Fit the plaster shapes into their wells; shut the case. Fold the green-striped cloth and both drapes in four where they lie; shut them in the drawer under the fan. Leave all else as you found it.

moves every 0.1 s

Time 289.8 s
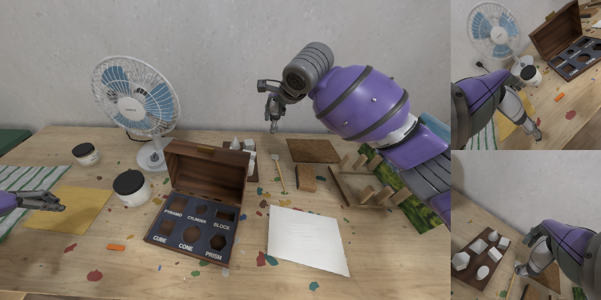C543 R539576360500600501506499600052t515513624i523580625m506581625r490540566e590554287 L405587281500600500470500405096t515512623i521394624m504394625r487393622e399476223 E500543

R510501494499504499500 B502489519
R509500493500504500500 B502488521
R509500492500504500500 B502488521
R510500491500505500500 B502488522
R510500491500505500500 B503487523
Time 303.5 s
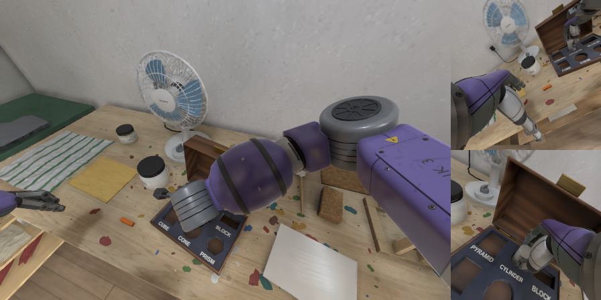C544 R489616315487599507542500591025t516526624i524566625m507565625r490543556e553542302 L404587281500600500470500405096t515512623i521394624m504394625r487393622e399475222 E500543

R500500500
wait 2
Rt501513497i499493499m499495498
Rt500505499i500497499m500498499
Rt500499500i500501500m500501500
Rt500499500
Rt500498500i500502500m500502500
Rt500498500i500502500m500502500
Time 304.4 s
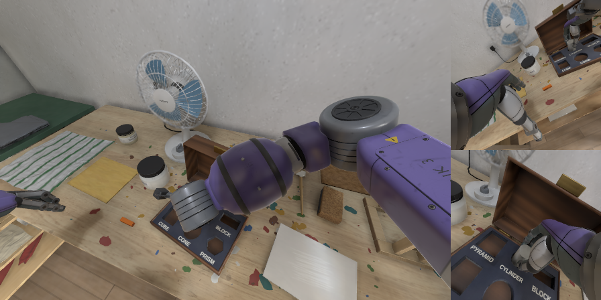C544 R489616315487599507542500591029t516523625i524568626m506567625r490543556e553542302 L404587281500600500470500405096t515512623i521394624m504394625r487393622e399475222 E500543

Rt500496500i500505500m500505500
Rt500496500i500505500m500507500r500498505
Rt499497500r500497506
Rt499499500m500503500r500498508
Rr500499506
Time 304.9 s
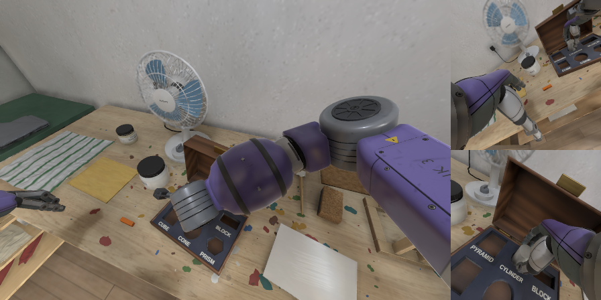C544 R489616315487599507542500591039t515519625i524573626m506574625r490540563e553542302 L404587281500600500470500405096t515512623i521394624m504394625r487393622e399475222 E500543

hold
Rr500500502
hold
hold
R499490499
R499478498
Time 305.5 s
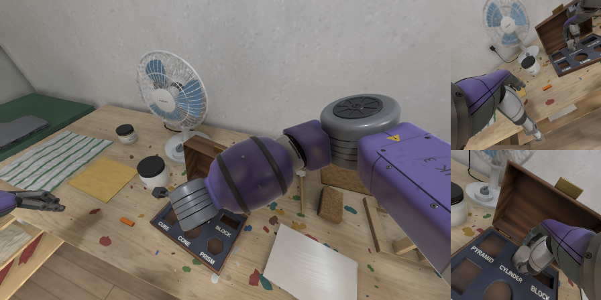C544 R489614314486599507542500591039t515520625i524573626m506574625r490540566e553541302 L404587281500600500470500405096t515512623i521394624m504394625r487393622e399475222 E500543

R500467495
R501460493
R502457490
R503456489t500501500
R508460490500502500500
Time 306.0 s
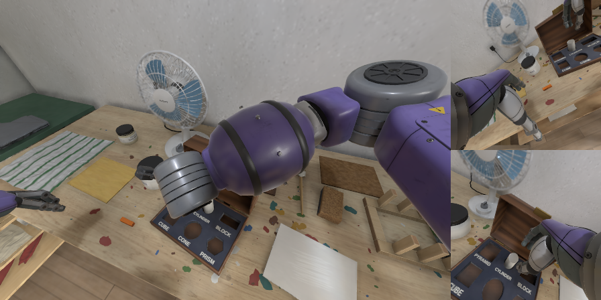C544 R490592310486599507542499591039t515520625i524573626m506574625r490540566e556529302 L404587281500600500470500405096t515512623i521394624m504394625r487393622e399475222 E500543

R515461492500503501500i499499500
R522464495500504502500t500501500m500499500e522464493
R527465497500504502500t500502500i500498500m500498500e525451487
R529466497501505502500t500505499i500498499e527458484
R530468499501505502500t500501500i500499500
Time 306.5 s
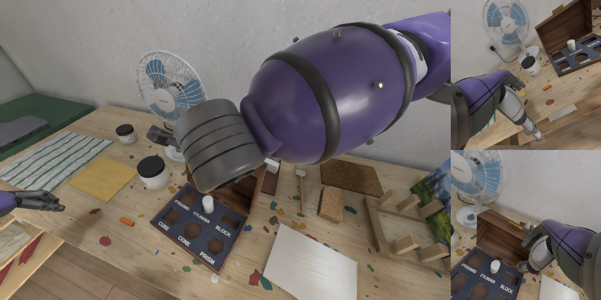C543 R503573307483598510549500587034t515523624i524571625m506572625r490540566e568510297 L404587281500600500470500405096t515512623i521394624m504394625r487393622e399475222 E500543

R530476506500504502500m500499500
R531483514501504502500
R532492523502503503500
R532498528502502503500
R533500531502503503500
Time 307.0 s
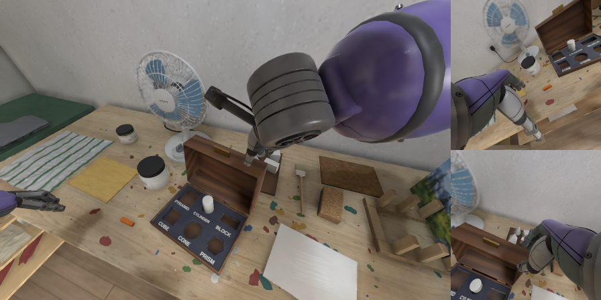C544 R519567318479597513554500584034t515522624i523571625m506571625r490540566e588509288 L404587281500600500470500405096t515512623i521394624m504394625r487393622e399475222 E500543

R534500532503503504500
R533501531503502504500
R532501530503502503500
R531503530503503503500e522510483
R529507530503503504500e517508485
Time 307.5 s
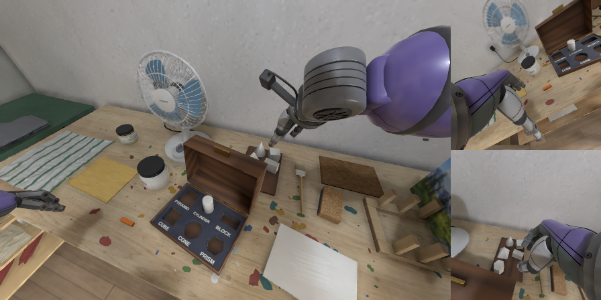C544 R536568334473595519558500582034t515522624i523571625m506571625r490540566e604515278 L404587281500600500470500405096t515512623i521394624m504394625r487393622e399475222 E500543

R523516529e511512492
R518524527e504515499
R513532525e500517504
R510534525e496516507
R510538524e495517508
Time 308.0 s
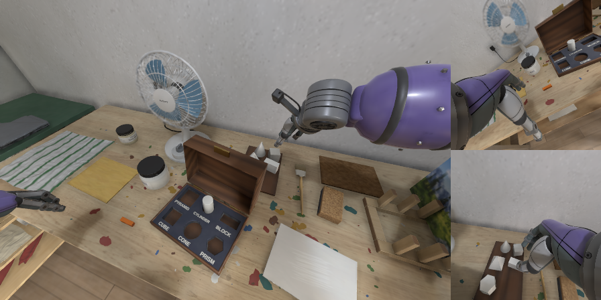C544 R545583349472594520558500581034t515522624i523571625m506571625r490540566e606523277 L404587281500600500470500405096t515512623i521394624m504394625r487393622e399475222 E500543

R509536522
R506539517
R503539512
R501539507
R500533503
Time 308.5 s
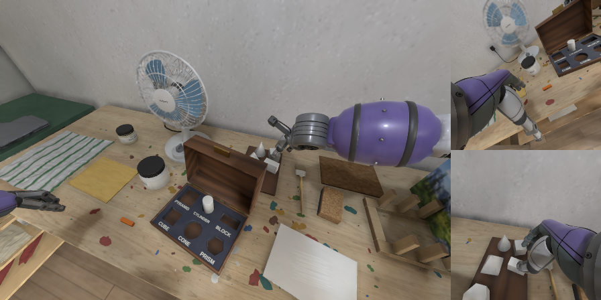C544 R547603355472594519558500581034t515522624i523571625m506571625r490540566e603533281 L404587281500600500470500405096t515512623i521394624m504394625r487393622e399475222 E500543

R499525501
R499518501
R499509500
R500503500
hold
hold
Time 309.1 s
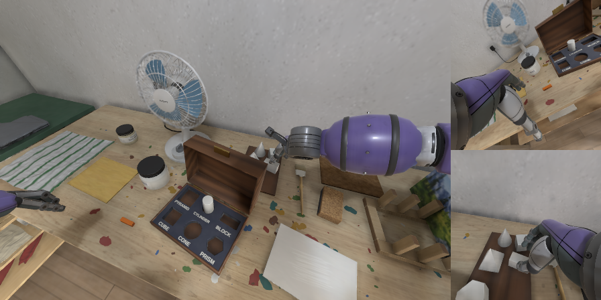C544 R547609356472594520558500581034t515522624i523571625m506571625r490540566e601537283 L404587281500600500470500405096t515512623i521394624m504394625r487393622e399475222 E500543

R500503500
R500506500
R499510500
R499512500
R499513500e496503503
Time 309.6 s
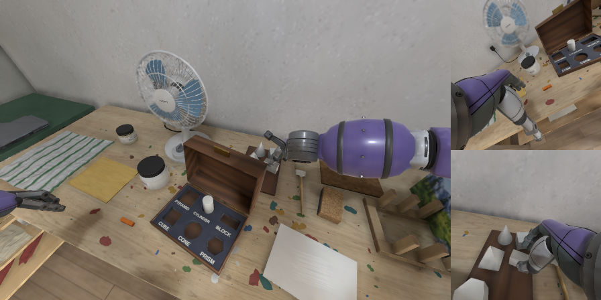C544 R547613356472594520558500581034t515522624i523571625m506571625r490540566e601539283 L404587281500600500470500405096t515512623i521394624m504394625r487393622e399475222 E500543

R500513500
R500511500
R500510499
R500507500
R500505501
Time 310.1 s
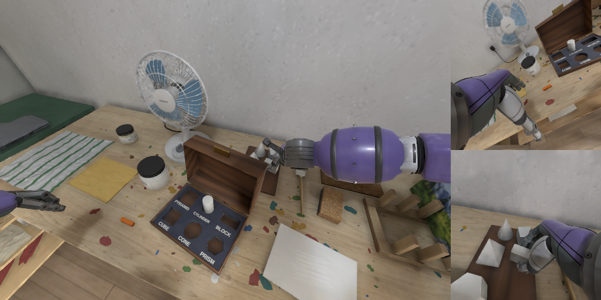C544 R546619356472594520558500581034t515522624i523571625m506571625r490540566e599541284 L404587281500600500470500405096t515512623i521394624m504394625r487393622e399475222 E500543

hold
R500501500
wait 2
Rt500505500i500495500m500495500
hold
Rt500505500i500495500m500495500
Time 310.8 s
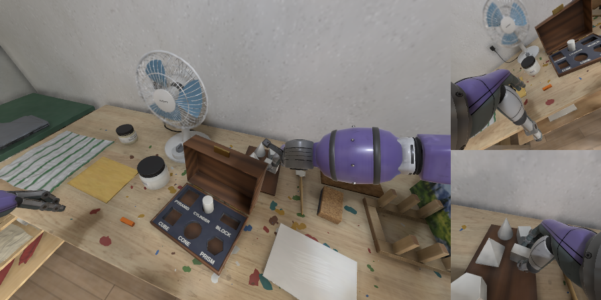C544 R546619356472594520558500581028t515525625i523568626m506568625r490540566e599542284 L404587281500600500470500405096t515512623i521394624m504394625r487393622e399475222 E500543

Rt500505500i500494500m500495500
Rt500504500i500495500m500495500
Rt500502500i500494500m500495500
Rt500505499i500498499m500499499
Rt501512497i499496498m500497498r500500498
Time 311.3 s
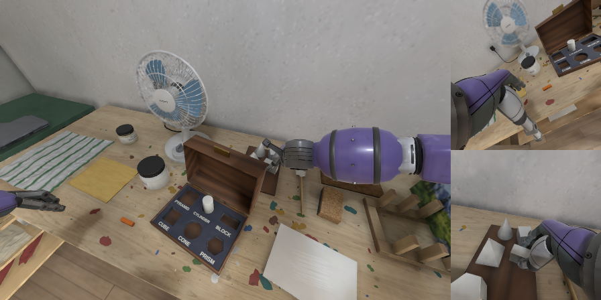C544 R546619356472594520558500581021t515528625i524563626m506564626r490540566e599542284 L404587281500600500470500405096t515512623i521394624m504394625r487393622e399475222 E500543

Rt501519494i499494497m499494497r500500497
Ri499492497m499493497
Ri499490498m499491497r500500497
Ri499490497r500500497
Rt502516495
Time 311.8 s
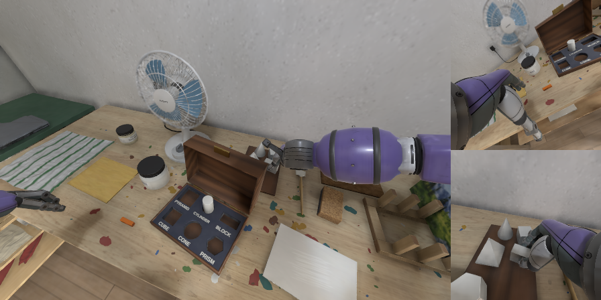C544 R546619356472594520558500581019t515530624i524563625m506564625r490540561e599542284 L404587281500600500470500405096t515512623i521394624m504394625r487393622e399475222 E500543

Rt502517495r500501497
hold
R500495500
R500486500m500492497r500501498
R500476499
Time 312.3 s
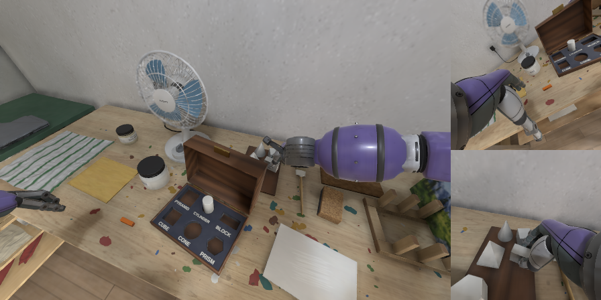C544 R546616356472594520558500581019t515529624i524563625m506563625r490542558e599540284 L404587281500600500470500405096t515512623i521394624m504394625r487393622e399475222 E500543

R499466499
R497462497499499499500i498492498r500501498
R494461494498499498500
R491461492498499497500
R489461491498499496500e497476502
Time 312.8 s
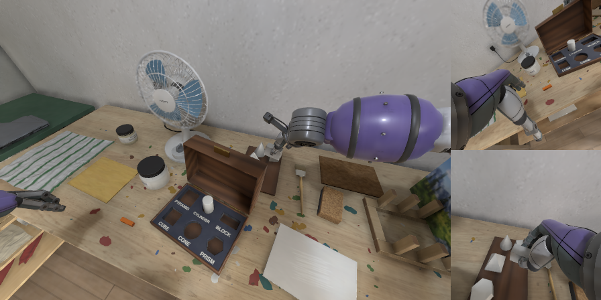C544 R544596353475595518557500582019t515529624i523563626m506563625r490543555e602531282 L404587281500600500470500405096t515512623i521394624m504394625r487393622e399475222 E500543

R489463489497499496500
R489463489497499497500
R489463490497499497500
R488461490498499496500
R488464488498499496500
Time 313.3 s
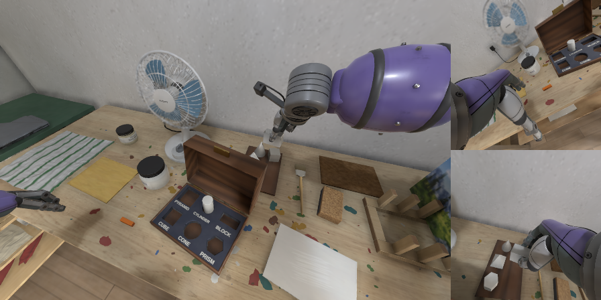C544 R538576347481597514556499583019t515529624i523563626m506563625r490543555e599520283 L404587281500600500470500405096t515512623i521394624m504394625r487393622e399475222 E500543

R487469486497499497500
R485475482497499497500
R481483477498499497500e489484504
R479491471498499497500e487485505
R477495468498499497500
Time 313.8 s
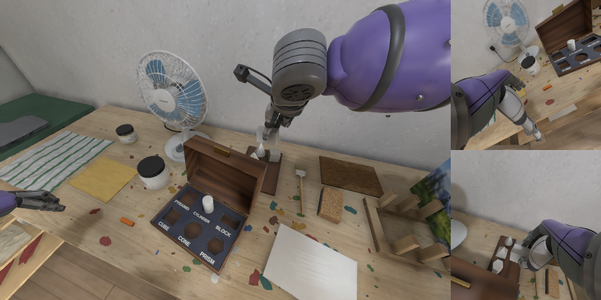C544 R529566335486599509555500584019t515529624i523563626m506563625r490543555e594511285 L404587281500600500470500405096t515512623i521394624m504394625r487393622e399475222 E500543

R476496467
R477497468498500498500
R478497468498500497500
R476497467498499497500
R476497467498499498500
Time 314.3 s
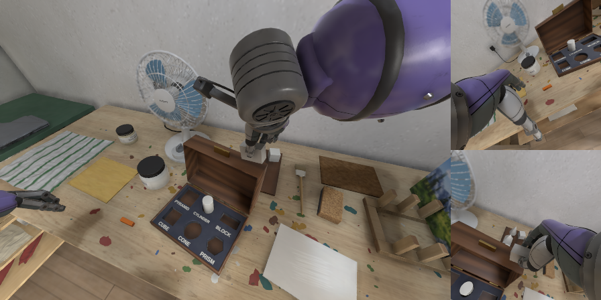C544 R517565318490599507554499584019t515529624i523563626m506563625r490543555e583506290 L404587281500600500470500405096t515512623i521394624m504394625r487393622e399475222 E500543

R476497467498500498500e469480506
R478500469498500498500e467477502
R480504472498500498500e470488505
R484514478e475506511
R488524484500499501500
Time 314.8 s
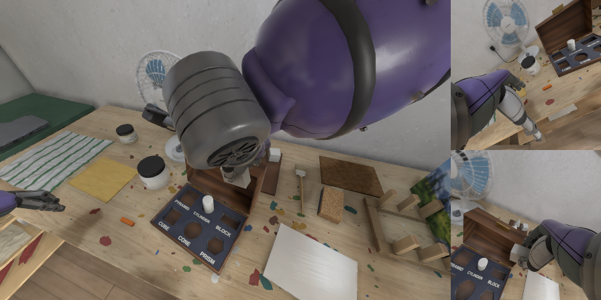C543 R506568303493600505554500584019t515529624i523563626m506563625r490543555e568500293 L404587281500600500470500405096t515512623i521394624m504394625r487393622e400475222 E500543

R492533489501499502500
R494536491501500502500
R495538493502500503500
R496540496502500504500
R500540500503500505500
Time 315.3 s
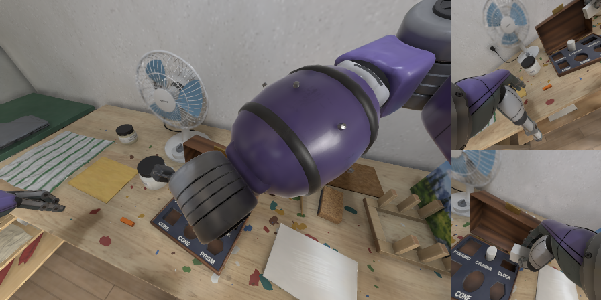C544 R503588300487599508553500585019t515529624i523563626m506563625r490543555e561512299 L404587281500600500470500405096t515512623i521394624m504394625r487393622e400475222 E500543

R503539503505500507500
R505539505506500509500
R506539506506500509500
R506537506505500508500
R505532504503500505500
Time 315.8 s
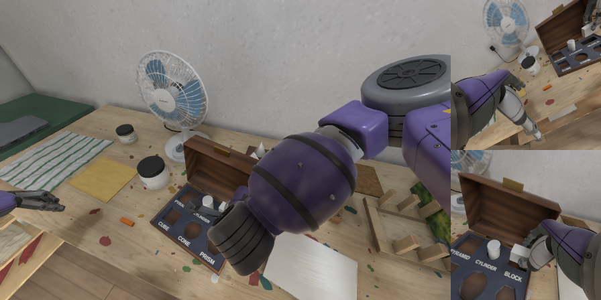C544 R505608303473595517553500585019t515529624i523563626m506563625r490543555e563528301 L404587281500600500470500405096t515512623i521394624m504394625r487393622e399475222 E500543

R503525503502500503500e500516500
R502519502501500502500
R501512501
R501505500
hold
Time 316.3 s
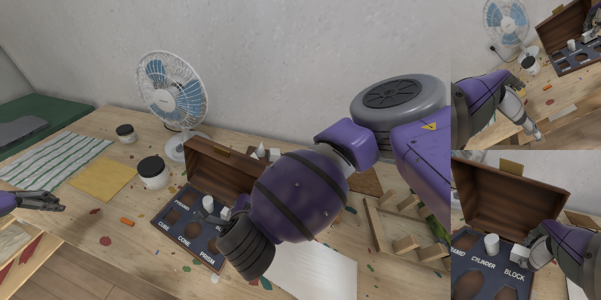C544 R506615303471594518553500585019t515529624i523563626m506563625r490543555e564534301 L404587281500600500470500405096t515512623i521394624m504394625r487393622e399475222 E500543

hold
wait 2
R499501501
R499503501
R499504501
R499504501
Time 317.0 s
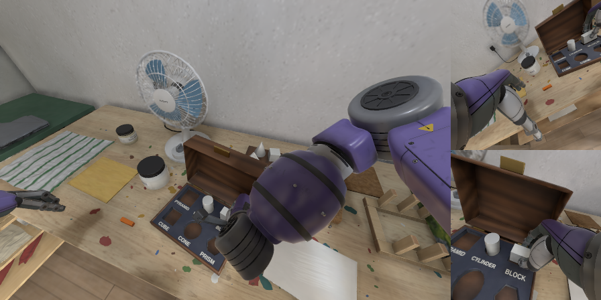C544 R506616304471594518553500585019t515529624i523563626m506563625r490543555e563535301 L404587281500600500470500405096t515512623i521394624m504394625r487393622e399475222 E500543

R500504500
R500504500
R500504500
R500504500
R500504500
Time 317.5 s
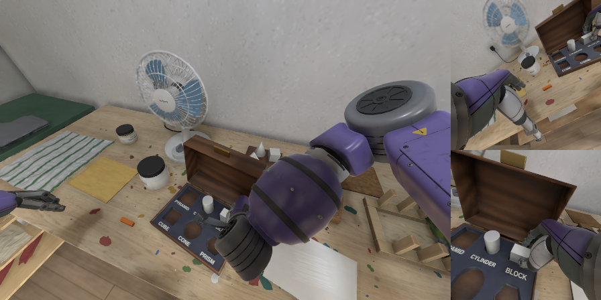C544 R506619304471594518553500585019t515529624i523563626m506563625r490543555e563536301 L404587281500600500470500405096t515512623i521394624m504394625r487393622e399475222 E500543

R500503500
R500503500
R500504500
R500505500
R500504500
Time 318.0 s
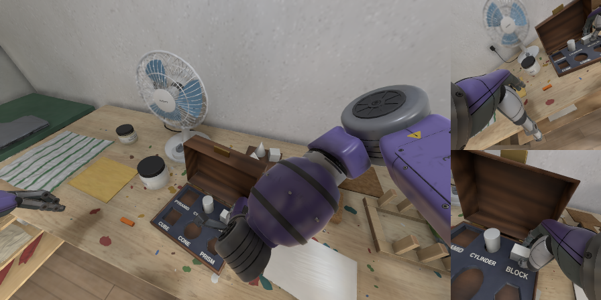C543 R505620304471594518553500585019t515529624i523563625m506563625r490543555e562538301 L404587281500600500470500405096t515512623i521394624m504394625r487393622e399475222 E500543

R500500500
hold
hold
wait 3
Rt501515496i500492498m500493497
Rt500506499i500497499m500497499
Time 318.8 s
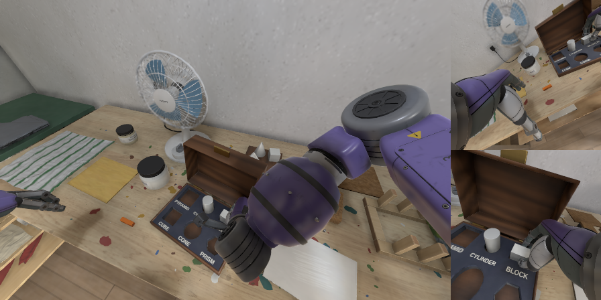C544 R505620304471594518553500585019t515529624i524563626m506563625r490543555e562538301 L404587281500600500470500405096t515512623i521394624m504394625r487393622e399475222 E500543

Rt500499500i500501500m500501500
Rt500499500
Rt500499500i499502500m500502500
Rt500498500i500502500m500502500
Rt500496500i500504500m500504500
hold
Rt500498500i500503500r500498505
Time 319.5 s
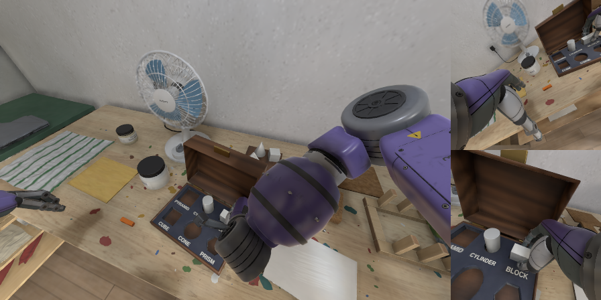C544 R505620304471594518553500585030t515524625i523568626m506569625r490543555e562538301 L404587281500600500470500405096t515512623i521394624m504394625r487393622e399475222 E500543

Rm500501500r500499505
Rr500499505
Rr500499506
Rt500501500
Rr500499504
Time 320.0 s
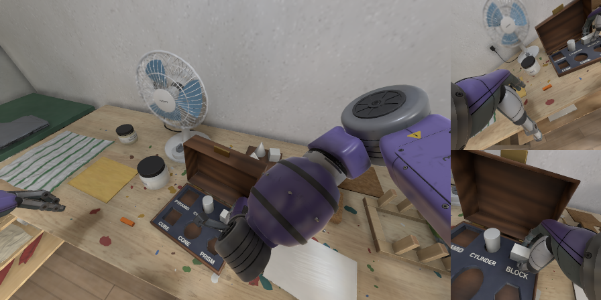C544 R505620304471594518553500585030t515524625i523570626m506569625r490540564e562538301 L404587281500600500470500405096t515512623i521394624m504394625r487393622e399475222 E500543

Rr500500502
R501499500
R500492499
R499482499t500499500m500501500
R497470498499500498500
R495461496497500495500
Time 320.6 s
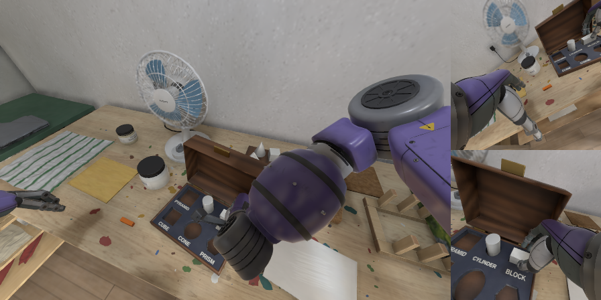C544 R505613303472594518553500585031t515524625i523570626m506570625r490540566e563533301 L404587281500600500470500405096t515512623i521394624m504394625r487393622e399475222 E500543

R493456495495499492500t500498500i501502500m500502500
R492456494493498490500t500499500i501501500m500501500
R494457496493498490500t500497500i500503500m500503500
R496457499494497491500t500499500i500501500m500501500
R501456503496495493500t500495500i500505500m500504500
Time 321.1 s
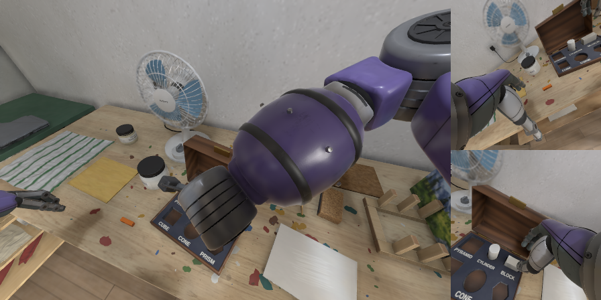C544 R503590301488599507551500586036t515522625i524572626m506572626r490540566e560515300 L404587281500600500470500405096t515512623i521394624m504394625r487393622e399475222 E500543

R505458507498493496500t500499500i500501500m500501500
R507459510499491498500t500494500i500505500m500505500
R509463512499491498500t500499500i500500499m500501500
R512472518500490500500t500496500i500504500m500504500e533485484
R515483524500487502500
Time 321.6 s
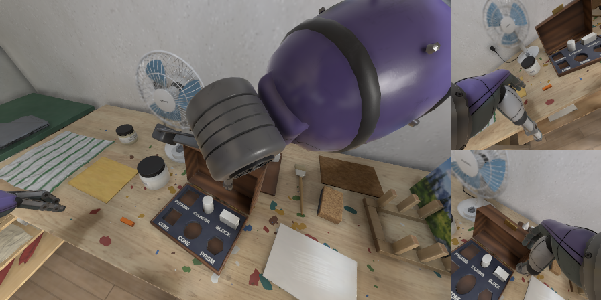C544 R507570307492600503537500593043t515517625i524575625m506576626r490540566e574503293 L404587281500600500470500405096t515512623i521394624m504394625r487393622e399475222 E500543

R517492528500486504500
R519497531500485504500i500501500
R520499532500485504500
R519499532501485504500
R519499532501485504500
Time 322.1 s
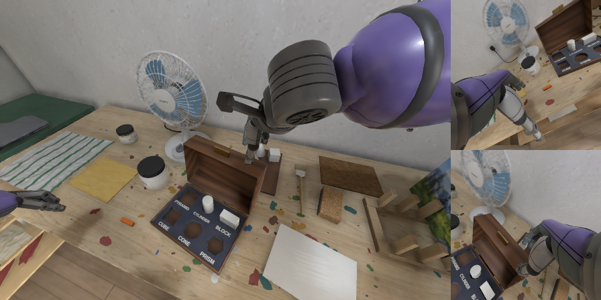C544 R516568322484599500511502599048t515515625i524578626m506578626r490540566e595509283 L404587281500600500470500405096t515512623i521394624m504394625r487393622e399476222 E500543

R519499532501485504500
R520499532501485505500
R519499532501485505500
R518502531501485504500e511510492
R515506528501485504500e506508496
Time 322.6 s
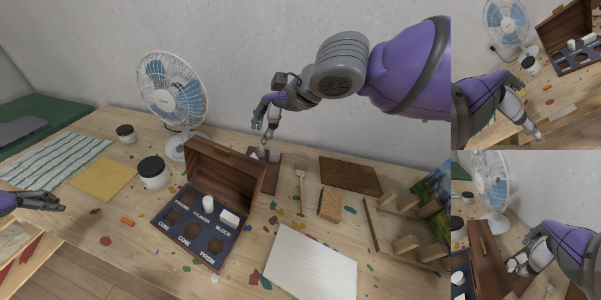C543 R526568339478597495483501599048t515515625i524578626m506578626r490540566e605516277 L404587281500600500470500405096t515512623i521394624m504394625r487393622e399475222 E500543

R508516522500485504500
R500526515500485503500
R494536509499485503500
R492540506499485503500
R492542503500489502500
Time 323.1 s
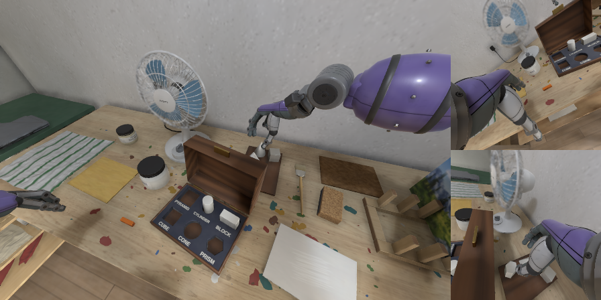C544 R526582346474596487457501590048t515515625i524578626m506578626r490540566e604526280 L404587281500600500470500405096t515512623i521394624m504394625r487393622e399476222 E500543

R492542501501494501500
R493539499500497500500
R495534498e494512506
R496526498e495507504
R498519499
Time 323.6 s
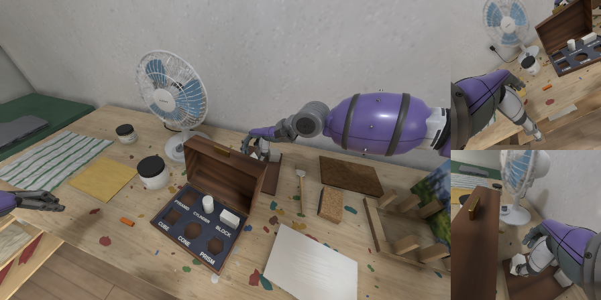C544 R523601346474595485451500587048t515515625i524578626m506578626r490540566e600534283 L404587281500600500470500405096t515512623i521394624m504394625r487393622e399475222 E500543

R498509500
R499505499
hold
hold
R500502500
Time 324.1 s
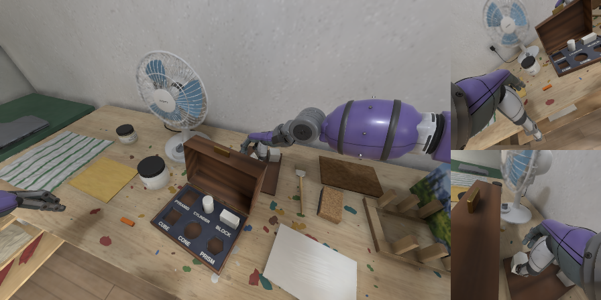C544 R522604346474595485451500587048t515515625i524578626m506578626r490540566e600536284 L404587281500600500470500405096t515512623i521394624m504394625r487393622e399476222 E500543

R500505500
R500509500
R499511500501499500500
R499512500
R500512500
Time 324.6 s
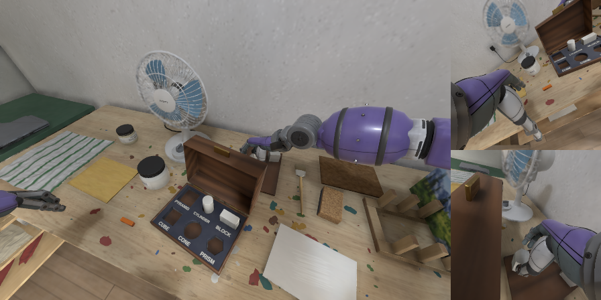C544 R522609346474596486450500587048t515515625i524578626m506578626r490540566e599538284 L404587281500600500470500405096t515512623i521394624m504394625r487393622e399476222 E500543

R500511500
R500511500
R500510500
R500509500
R500506500
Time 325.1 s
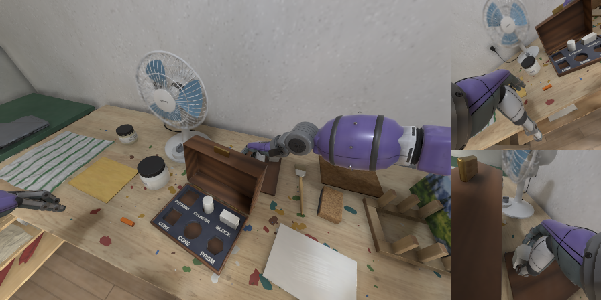C544 R522614346474596486450500587048t515515625i524578626m506578626r490540566e598541285 L404587281500600500470500405096t515512623i521394624m504394625r487393622e399476222 E500543

R500505500
hold
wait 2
Rt500504500i500497500m500497500
Rt500506500i500495500m500494500
Ri500495500
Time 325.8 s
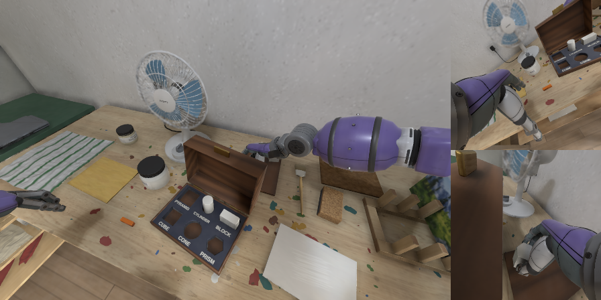C544 R522615346474596486451499587043t515518625i524576626m506576626r490540566e598541285 L404587281500600500470500405096t515512623i521394624m504394625r487393622e399476222 E500543

Rt500505500i500494500m500494500
Rt500505500i500494500m500494500
Rt500501500i500494500m500497500
Rt501505499i500498499m500498499
Rt501512497i499496499m500496498r500500498
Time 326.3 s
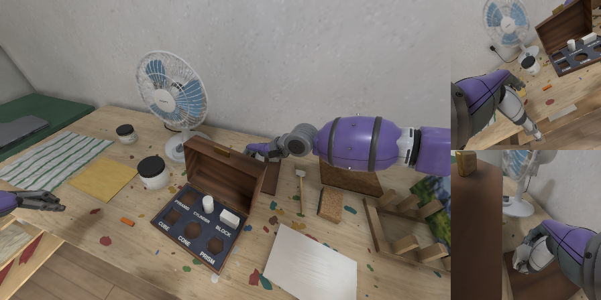C544 R522615346474596486451499587035t515520625i524570626m506571626r490540566e598541285 L404587281500600500470500405096t515512623i521394624m504394625r487393622e399476222 E500543

Rt502519495i499494498m500493497r500500497
Ri499492498m499492497
Rt501518496i499490498m499490497r500500497
Rt501517496r500500497
hold
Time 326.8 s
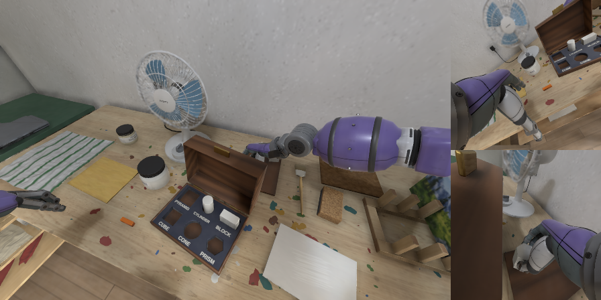C544 R522615346474596486451499587033t515523624i524571625m506571625r490541561e598541285 L404587281500600500470500405096t515512623i521394624m504394625r487393622e399476222 E500543

Rm500491497r500500497
hold
R500498500
R501491500r500501498
R501481500
R501470501
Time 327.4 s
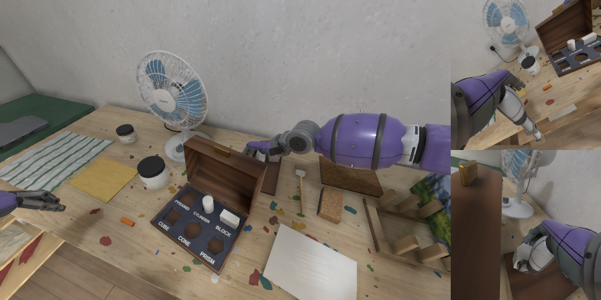C544 R522612346474596486451499587033t515523624i524571625m506571625r490541557e599540284 L404587281500600500470500405096t515512623i521394624m504394625r487393622e399476222 E500543

R502462501r500501499
R502458501500501499500e506477496
R501458500500503498500e504475497
R501458500500504498500e504477496
R501458500501505498500e504480496
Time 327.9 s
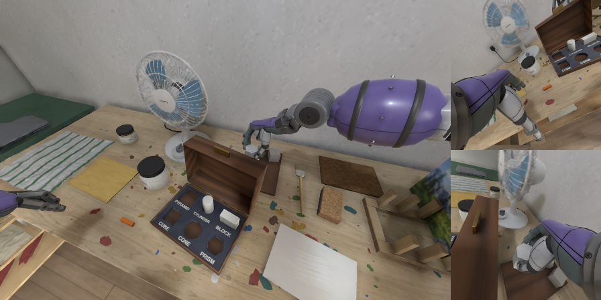C544 R523590346476596487454500589033t515523624i524571625m506571625r490542557e602529282 L404587281500600500470500405096t515512623i521394624m504394625r487393622e399476222 E500543

R501459500501504498500e502478496
R501460500501504498500
R501458500501504498500
R501461498500504498500
R498463496500504498500
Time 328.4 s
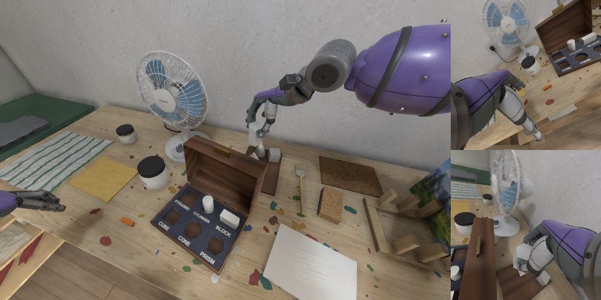C544 R524569346478597491461500592033t515523624i524571625m506571625r490542557e602518280 L404587281500600500470500405096t515512623i521394624m504394625r487393622e399476222 E500543

R494470491500505498500
R488481482501505497500
R482490474501504496500
R477496469501504496500e491483502
R475497467501505497500
